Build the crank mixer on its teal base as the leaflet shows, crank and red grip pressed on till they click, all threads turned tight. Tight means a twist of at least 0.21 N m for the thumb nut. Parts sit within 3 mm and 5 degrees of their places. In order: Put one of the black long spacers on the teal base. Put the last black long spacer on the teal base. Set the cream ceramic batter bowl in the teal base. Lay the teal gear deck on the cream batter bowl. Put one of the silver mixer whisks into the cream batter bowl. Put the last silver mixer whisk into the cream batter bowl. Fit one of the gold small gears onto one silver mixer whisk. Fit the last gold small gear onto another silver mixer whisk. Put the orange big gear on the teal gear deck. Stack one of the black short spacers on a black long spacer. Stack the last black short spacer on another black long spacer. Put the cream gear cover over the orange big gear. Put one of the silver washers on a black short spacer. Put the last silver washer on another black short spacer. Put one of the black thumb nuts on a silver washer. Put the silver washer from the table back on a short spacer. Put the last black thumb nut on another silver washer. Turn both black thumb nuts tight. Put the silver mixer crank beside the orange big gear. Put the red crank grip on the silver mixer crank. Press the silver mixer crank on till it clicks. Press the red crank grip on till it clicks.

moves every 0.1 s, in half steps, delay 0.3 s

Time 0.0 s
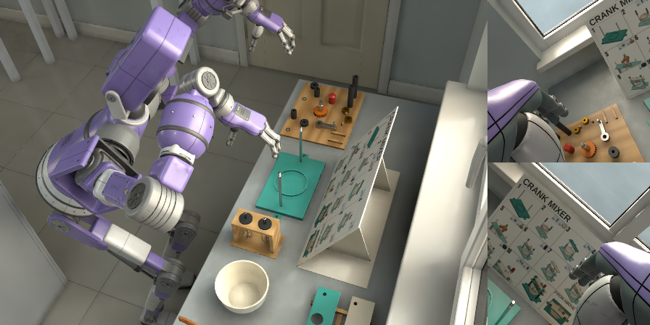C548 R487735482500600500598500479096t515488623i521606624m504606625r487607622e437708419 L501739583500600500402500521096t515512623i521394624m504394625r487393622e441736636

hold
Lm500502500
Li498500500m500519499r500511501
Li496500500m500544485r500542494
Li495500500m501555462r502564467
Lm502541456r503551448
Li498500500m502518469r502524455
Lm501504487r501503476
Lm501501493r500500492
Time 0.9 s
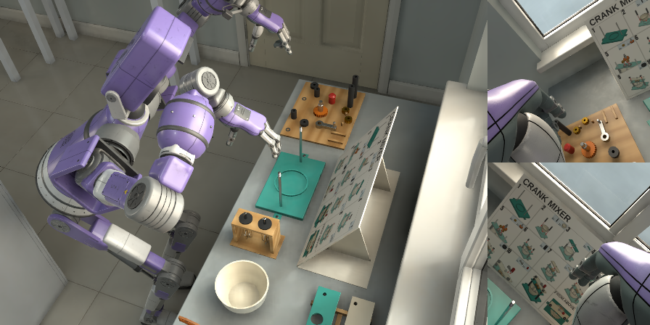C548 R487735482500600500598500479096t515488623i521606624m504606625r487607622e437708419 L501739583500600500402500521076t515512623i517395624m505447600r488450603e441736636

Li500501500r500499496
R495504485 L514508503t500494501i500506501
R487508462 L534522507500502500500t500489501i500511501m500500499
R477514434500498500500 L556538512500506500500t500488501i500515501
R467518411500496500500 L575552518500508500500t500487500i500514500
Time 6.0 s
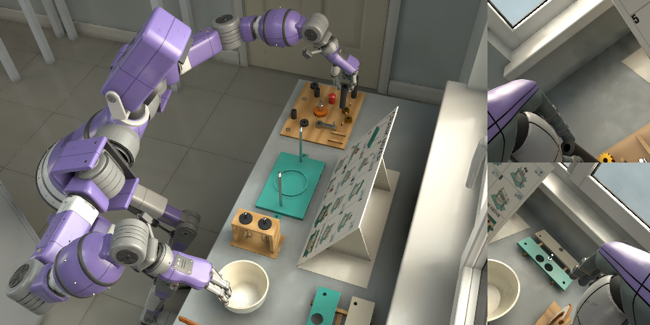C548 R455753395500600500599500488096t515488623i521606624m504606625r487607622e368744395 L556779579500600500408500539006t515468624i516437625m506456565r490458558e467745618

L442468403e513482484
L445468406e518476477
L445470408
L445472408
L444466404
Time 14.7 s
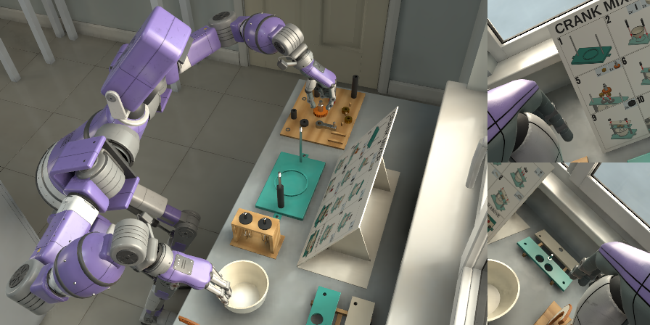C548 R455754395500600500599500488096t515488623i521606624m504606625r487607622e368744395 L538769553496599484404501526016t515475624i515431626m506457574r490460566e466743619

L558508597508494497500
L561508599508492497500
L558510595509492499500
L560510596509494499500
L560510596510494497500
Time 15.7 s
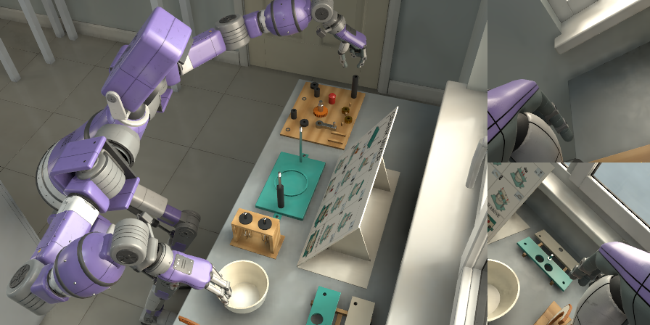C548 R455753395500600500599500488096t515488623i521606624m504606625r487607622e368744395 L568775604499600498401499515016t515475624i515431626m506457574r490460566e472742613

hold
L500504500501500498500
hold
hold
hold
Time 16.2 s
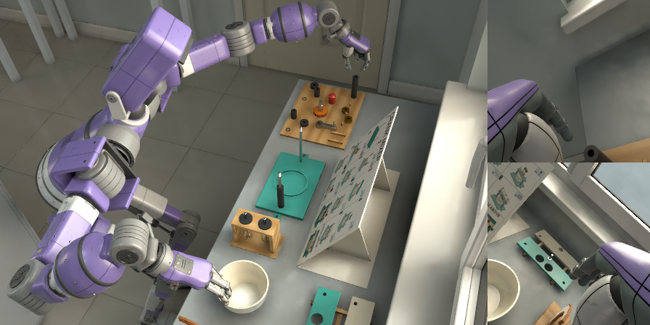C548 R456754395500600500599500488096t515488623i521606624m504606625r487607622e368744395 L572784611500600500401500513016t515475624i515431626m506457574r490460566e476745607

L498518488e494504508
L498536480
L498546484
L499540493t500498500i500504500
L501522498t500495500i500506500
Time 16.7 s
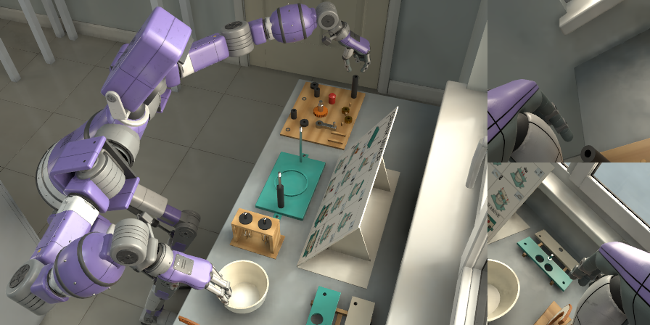C548 R456753395500600500599500488096t515488623i521606624m504606625r487607622e368744395 L572787610500600500401500513016t515475624i515431626m506457574r490460566e475745608

L500506500500502500500i500506500
Lt500496500i500506500
L500500500500500500500t500496500i500506500
Lt500496500i501507500
Lt500498500i500504499
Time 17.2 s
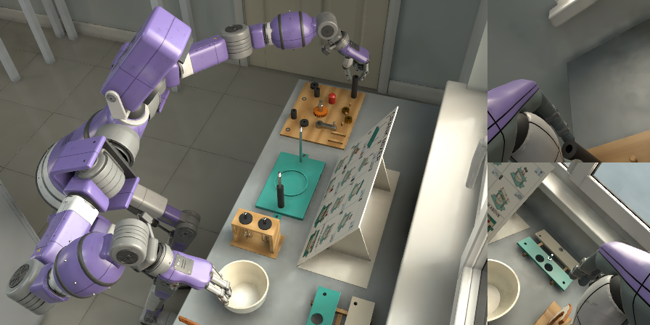C548 R455754395500600500599500488096t515488623i521606624m504606625r487607622e368744395 L572793608500600500401500514009t515471624i515436626m506457574r490460566e474749609

Lt501493498i502509497m500500498r500500499
Lt501487496i502513495m501500497r500500497
Lt501485495i502514495
Lt502483495i502515495m500500497r500500497
L500496500t502484495m500500497r500500497
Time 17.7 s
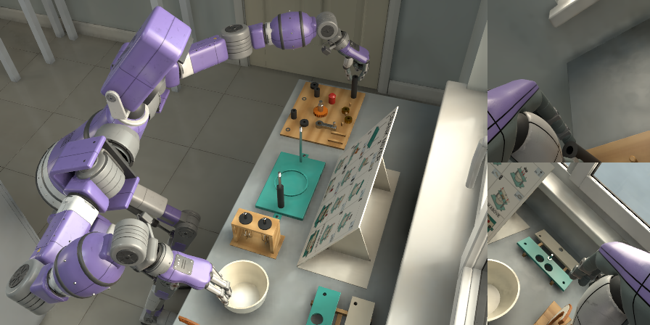C548 R456754395500600500599500488096t515488623i521606624m504606625r487607622e368744395 L572793608500600500401500513006t515470625i516441626m506457573r490460565e474749609

L498476499m500500497
L496454494m500500497r500500497
L480442470
L461446443t502485496m500500497r500499497
L449452425
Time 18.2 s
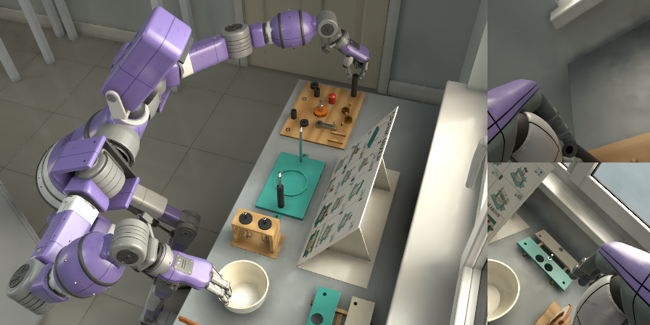C548 R456754395500600500599500488096t515488623i521606624m504606625r487607622e368744395 L571790608500600500401500513005t515469624i516441626m507456569r490460561e474748609

L445456417m500500497r500499498e471484534
L443460416e479482524
L442460416e484482517
L443462416m500499498r500498499e493486508
L443460416
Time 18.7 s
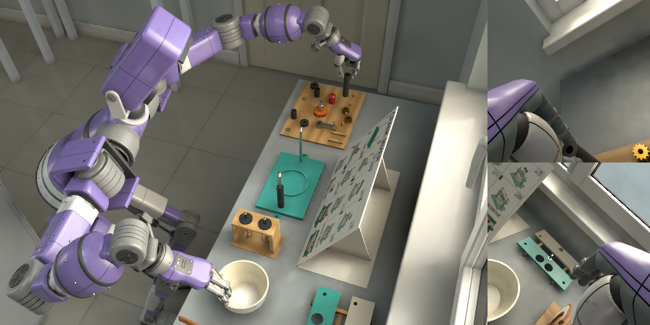C548 R455753395500600500599500488096t515488623i521606624m504606625r487607622e368744395 L562778594501600501401501513005t515469624i516441626m507456565r490459557e468745617

L445460417
L445462417
L445462417
L443460416
L443460416
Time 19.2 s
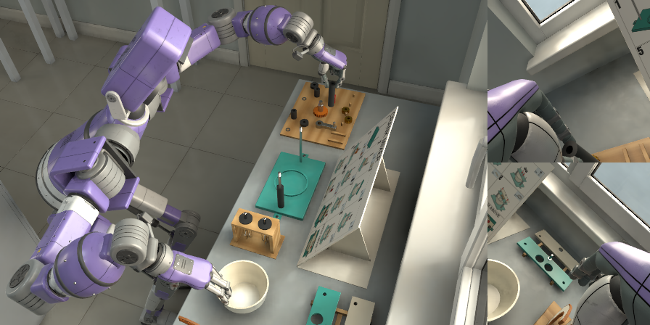C548 R456753395500600500599500488096t515488623i521606624m504606625r487607622e368744395 L546767570501600500401501513006t515469624i516441626m507455563r490457556e466741619

L445460417e526470468
L445460417
L449462423
L457472437
L471480456
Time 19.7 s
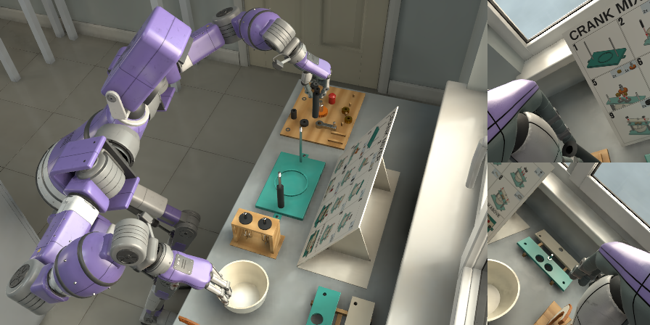C548 R456753395500600500599500488096t515488623i521606624m504606625r487607622e368744395 L531756548501600500401501513006t515469624i516441626m507455563r490457556e471736613

L485490479
hold
hold
hold
L498500499
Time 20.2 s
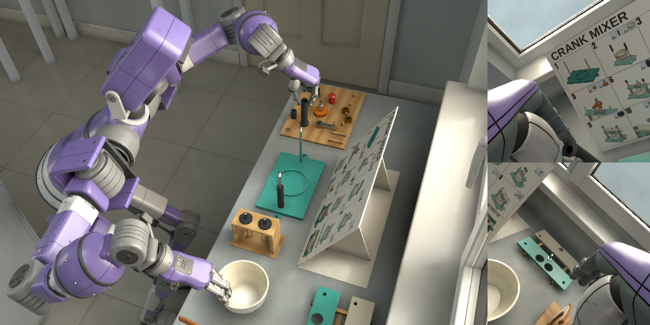C548 R456754395500600500599500488096t515488623i521606624m504606625r487607622e368744395 L523751536500600500401500513006t515469624i516441626m507455563r490457556e476731605

L493500497
L489502495501500498500t503484495
L489502495
L490504498
L492506499
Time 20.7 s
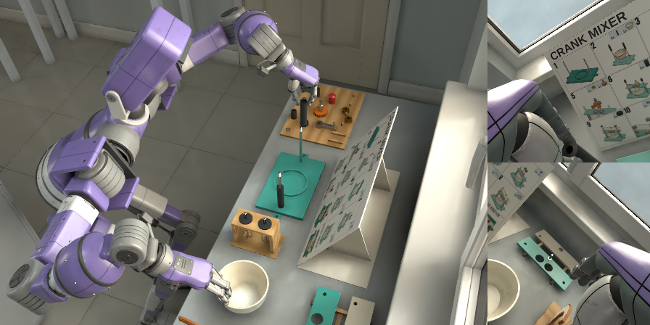C548 R456754395500600500599500488096t515488623i521606624m504606625r487607622e368744395 L522751535500600500401500513006t515469624i516441626m507455563r490457556e476731605

L496508498
L498510499
L500512500
L500512500
L500512500
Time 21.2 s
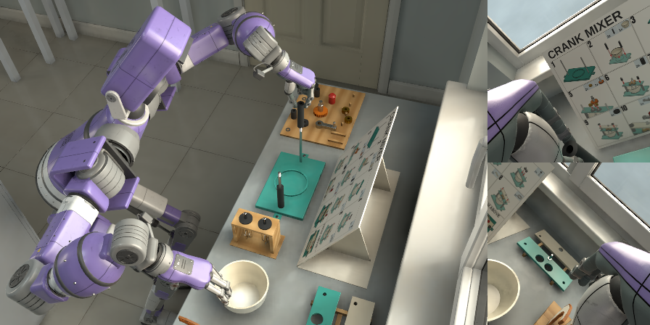C548 R455754395500600500599500488096t515488623i521606624m504606625r487607622e368744395 L520752535501600501401501513006t515469624i516441626m507455563r490457556e475732606

L500512500501500498500
L500512500
L500512500
L500512500
L500512500
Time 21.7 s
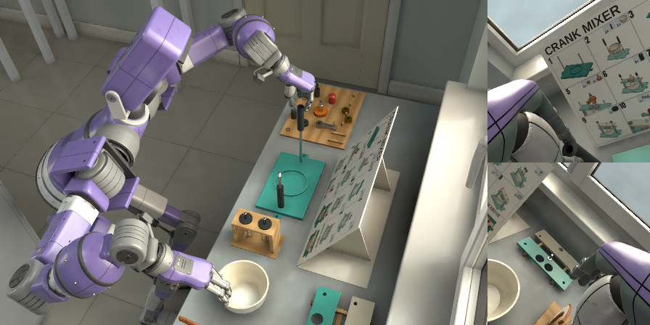C548 R456754395500600500599500488096t515488623i521606624m504606625r487607622e368744395 L520755535502600501401502513006t515469624i516441626m507455563r490457556e475733606

L500508500
L500500500
hold
hold
hold
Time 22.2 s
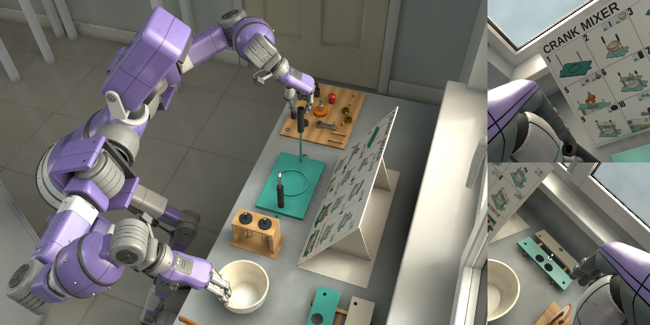C548 R455753395500600500599500488096t515488623i521606624m504606625r487607622e368744395 L520757535502600501401502513006t515469624i516441626m507455563r490457556e475735607

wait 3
L500500500
hold
L500502500
L500508500
L500508500
L500506500
hold
hold
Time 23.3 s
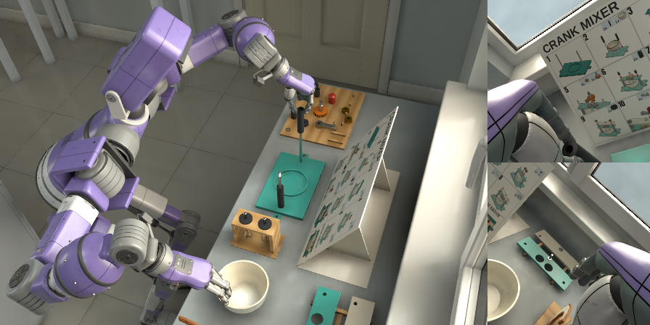C548 R455754395500600500599500488096t515488623i521606624m504606625r487607622e368744395 L520758535502600501401501513006t516469624i516441626m507455563r490457556e475735607

L501518503493500501500
L501538503483500504500
L501558507474500505500
L500566506471500503500
L500572506468500504500
L500570504468502504500
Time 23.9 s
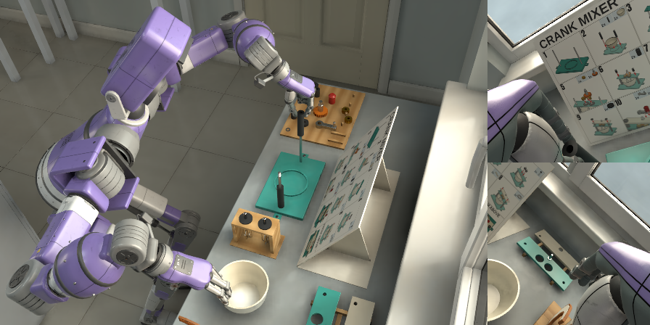C548 R455754395500600500599500488096t515488623i521606624m504606625r487607622e368744395 L520762535500600496401501513006t516469624i516441626m507455563r490457556e474738609

L500568504475500503500
L501564503484500502500e476522522
L500560500
L500554500
L500536500
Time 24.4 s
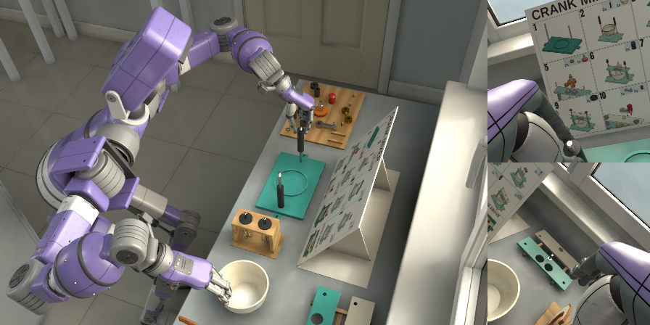C548 R456753395500600500599500488096t515488623i521606624m504606625r487607622e368744395 L520780535497595470401501513006t516469624i516441626m507455563r490457556e465749620

L499522502t501485495
L500510500
L500504500
hold
hold
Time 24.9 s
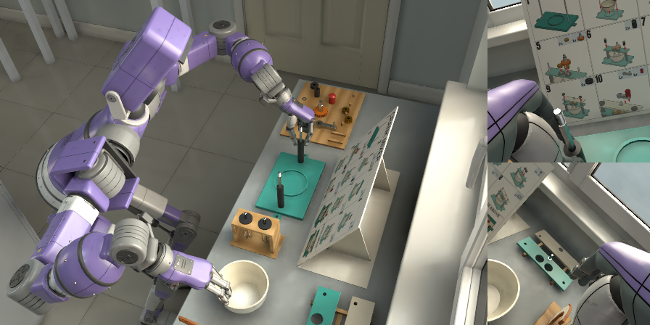C548 R456753395500600500599500488096t515488623i521606624m504606625r487607622e368744395 L520791535497594467401501513006t515469624i516441626m507455563r490457556e462753622

Rt500499500i500502500
Rt500493497i500508496m500504498r500502499
Rt499485492i500517490m500513492r500509495
Rt499480487i500520487m500517488r500515491
Rt498483487i500519486m500517487r500516489
Rt500490491i500512489m500513490r500515488
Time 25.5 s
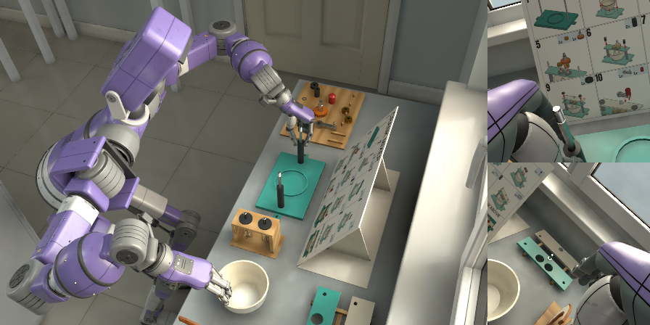C548 R455754395500600500599500488096t515484622i521608623m504608624r487608621e368744395 L520792535497594467401501513006t515469624i516441626m507455563r490457556e462753622

Rt501495494i500505494r500510491
hold
hold
Lt501493498i501508497
Lt501500500i500501500
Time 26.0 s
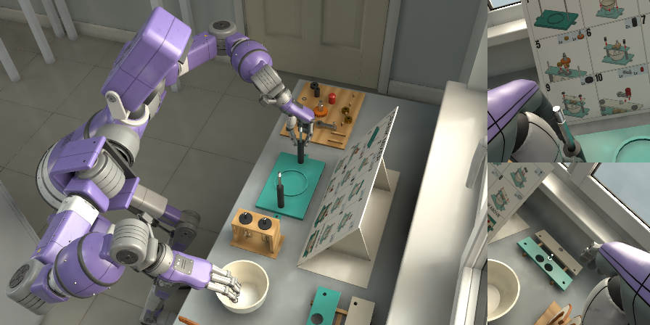C548 R455754395500600500599500488096t514464607i521630608m504630609r487629605e368744395 L520792535497594467401501513006t515469624i516441626m507455563r490457556e462753622

Lt500501500i500499500
Lt500501500i500498500
Lt500502500i500498500
Lt500502500i500497500
Lt500505500i499494500m500501504r500502504
Lt500503500r500501505
Lt500501500i500497499m500501508r500501505
Lt500499500r500501506
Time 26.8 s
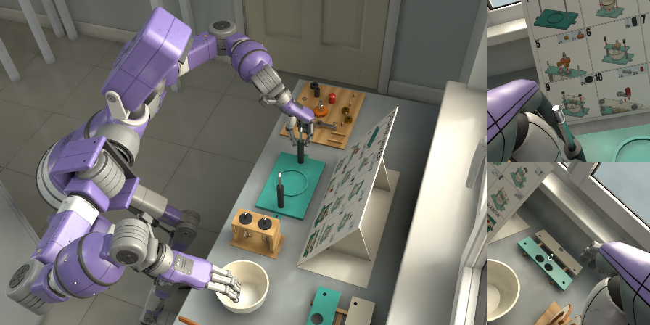C548 R456754395500600500599500488096t515464606i521630607m504630608r487631604e368744395 L520792535497594467401501513011t515472624i515437626m507455563r490457556e462753622

R506508507500498500500 L500486500t500502500i500497499
R514522519500494500500 L500460500t500502500m500500502r500501504
R525540534500490500500 L500428500i500498500m500500502
R537556547500488500500 L500402500m500500502
R544566557500484500500 L496398516m499500502e503456499
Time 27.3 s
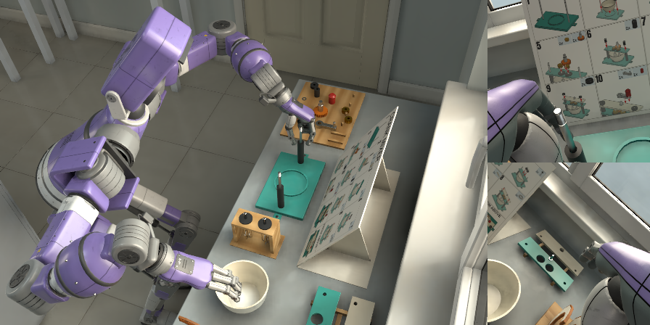C548 R456755396500600500599500489096t515464606i521630607m504630608r487631604e368744395 L520790535497594467401501513016t515475624i515431625m507457571r490459564e462753622

R546568558500484500500 L487416542506504500500
R543568559501484498500 L479442573512506498500
R543568559501484498500 L472462594512506496500
R541574553500484500500 L468472606514506497500
R533580541500488500500 L467478607516506498500
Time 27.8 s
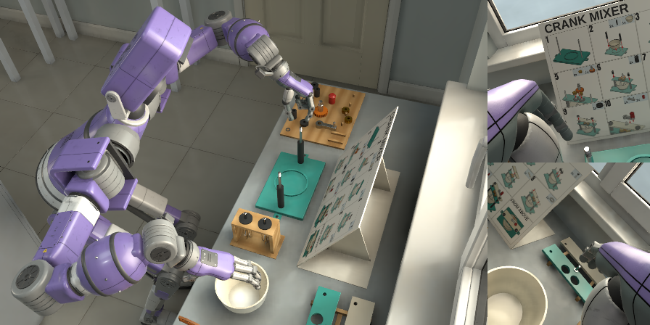C548 R466770409499600500600501502096t515464606i521630607m504630608r487631604e372743394 L519767541497595470401501515018t515476624i515430625m506457574r490460566e462745623

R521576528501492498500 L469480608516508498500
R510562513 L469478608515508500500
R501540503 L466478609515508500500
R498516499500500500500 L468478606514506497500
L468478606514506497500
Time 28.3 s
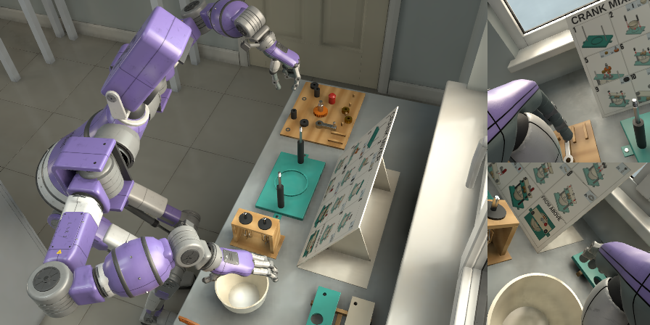C548 R475790420500600500599500513096t515464606i521630607m504630608r487631604e380743393 L510761569498598483402502521018t515476624i515430625m506457574r490460566e444741635

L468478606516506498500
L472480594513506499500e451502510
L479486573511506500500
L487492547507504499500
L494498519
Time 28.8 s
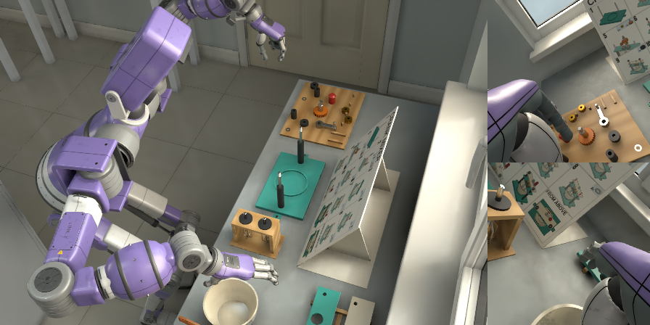C548 R474793420500600500599500513096t515464606i521630607m504630608r487631604e380744393 L501755597500600496404501527018t515476624i515430625m506457574r490460566e423740642

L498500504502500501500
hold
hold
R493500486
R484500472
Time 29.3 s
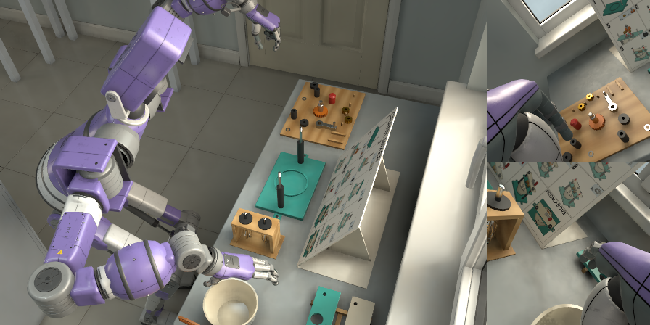C548 R474793420500600500599500513096t515464606i521630607m504630608r487631604e380744393 L499754606500600500404500529018t515476624i515430625m506457574r490460566e417740642

R474500457
R470500451
R475500455
R482500469e477506504
R492500484e488506502
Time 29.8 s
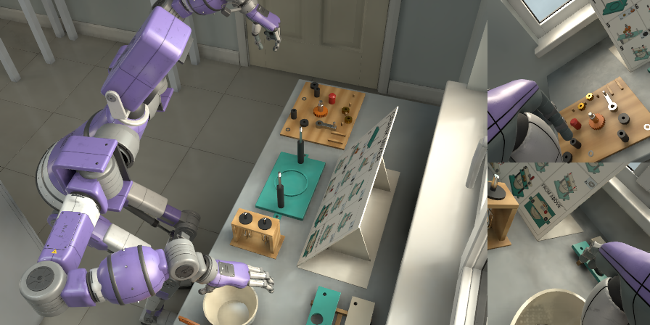C548 R471793414500600500599500513096t515464606i521630607m504630608r487631604e375744393 L499754606500600500404500529018t515476624i515430625m506457574r490460566e418740642

R496500494e496504498
hold
L500500500
R499504502
R500518506
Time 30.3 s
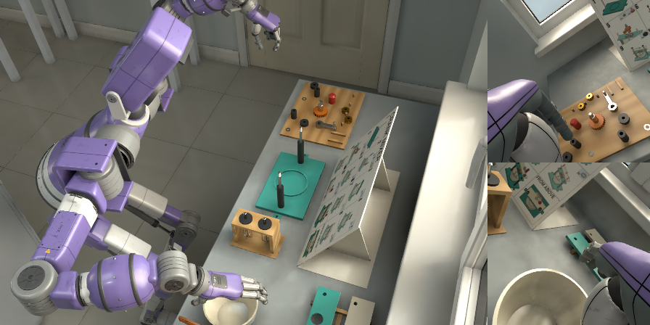C548 R467793408500600500599500513096t515464606i521630607m504630608r487631604e370744394 L499753606500600500404500529018t515476624i515430625m506457574r490460566e418741642

R497532512
R500538511
R500532504t500502503i500497503m500497503r500497503
R499520502t500504505i500494504m500495504r500495504
Ri500494505m500494505r500495504
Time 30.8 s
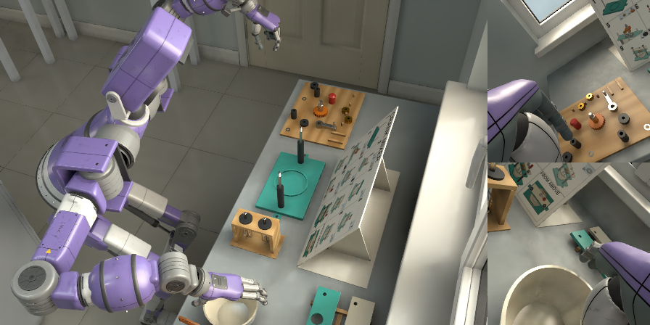C548 R467797410500600500599500513096t515464606i521630607m504630608r487631604e370745394 L499753606500600500404500529018t515476624i515430625m506457574r490460566e418741642

Rt500503503i500495504m500494504r500495504
Rt500503502i500496503m500495504r500496504
Rt500503503i500495504m500495504r500496504
Rt500503502i500496503m500496503r500496504
Rt500503502i500496503m501500500r500495504
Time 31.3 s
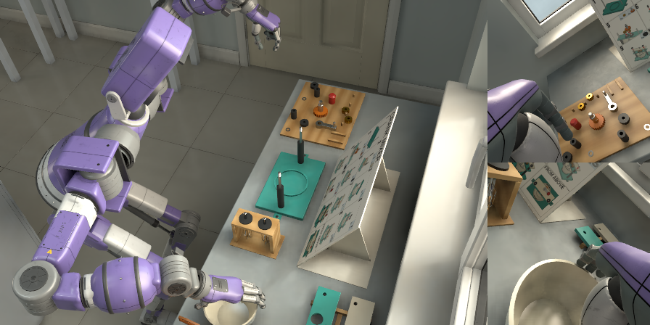C548 R467801410500600500599500513096t515468611i521623613m504623614r487624610e370745394 L499753606500600500404500529018t515476624i515430625m506457574r490460566e418741642

Rt500504502i500501499m500501499r500494504
Ri500497502m500497501r500495503
Rt500514507i500490505m500493503
Rt501525510i499481507m500489503r500494502
Rt501529510i499481506r500494502
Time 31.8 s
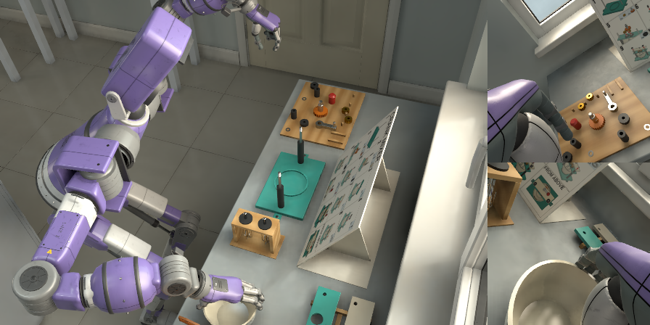C548 R467801410500600500599500513096t515472614i521620615m504622616r488617616e370745394 L499753606500600500404500529018t515476624i515430625m506457574r490460566e418741642

Rt502531510i499480507m500488504
Rt501532510
Ri500480507
Rt499531509
R500498500
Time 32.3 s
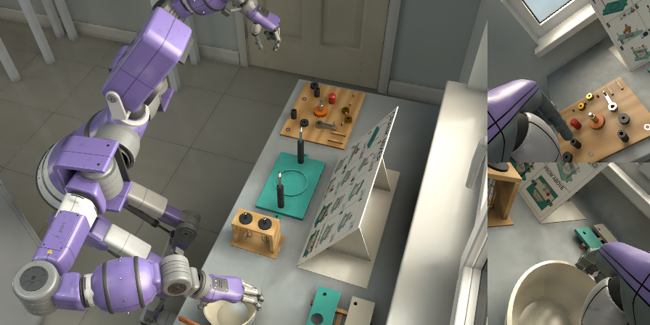C548 R467800410500600500599500513096t516474615i521618617m504619618r487614617e370745394 L499754606500600500404500529018t515476624i515430625m506457574r490460566e418741642

R500476500
R502446501
R505414509
R510396523500502500500t498530509i500479507r502495502
R519400544500504500500
R529412566500504500500
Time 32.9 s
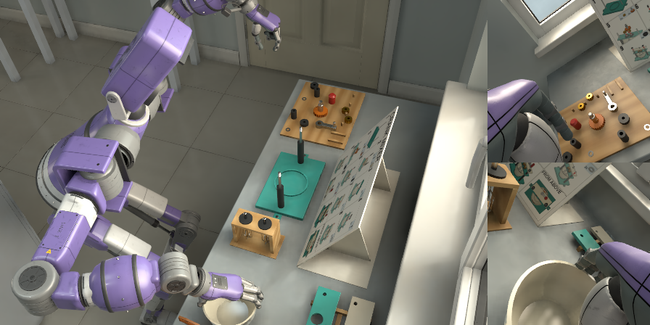C548 R467796410500600500599500513096t516475616i521618617m504619618r487615617e370744394 L499753606500600500404500529018t515476624i515430625m506457574r490460566e418741642

R537434584500506500500
R542448597500506500500t498529509r501493502e590476491 Le501500498
R543460600500506500500e599468502
R543462600500508500500e604464506 Le498496499
R543464602500508500500e609464514
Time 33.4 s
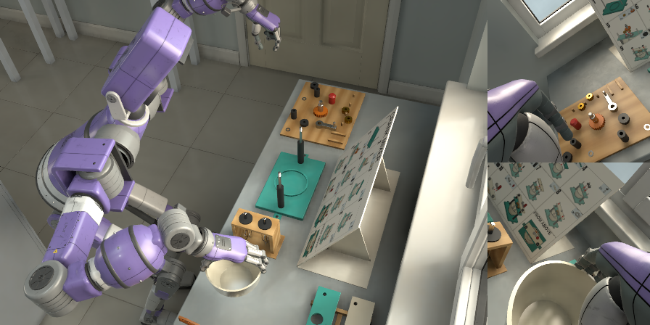C548 R473772423500600500600500509096t515475616i521618617m504619618r488615617e382742392 L499753606500600500404500529018t515476624i515430625m506457574r490460566e418741642

R543462600501506498500e610462526
R543462600501506498500e610460537
R543462600500506500500e608452548
R544462604500508500500
R544460604501508498500t500529509i499479507
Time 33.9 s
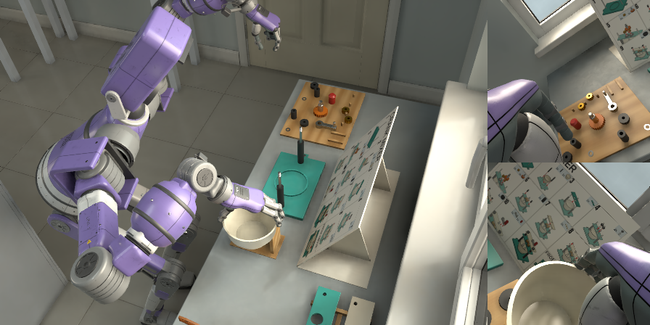C548 R484762450500600500600500503096t514474616i521618617m504619618r488614617e410733395 L499753606500600500404500529018t515476624i515430625m506457574r490460566e418741642

R544462602501506498500
R544462602500506500500e583454583
R544466604500508500500e574452593
R543474602501508498500
R544492604501506498500
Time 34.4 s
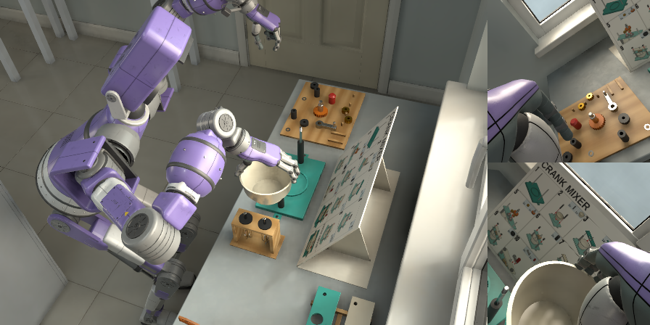C548 R495753476500600500600500496096t515474616i521617617m504619618r488614617e436721411 L499753606500600500404500529018t515476624i515430625m506457574r490460566e418741642

R543514600501506498500
R539548589500506500500e549508585
R531576571e541526564
R519596544501502498500e531540536
R511610526501502498500e525550519
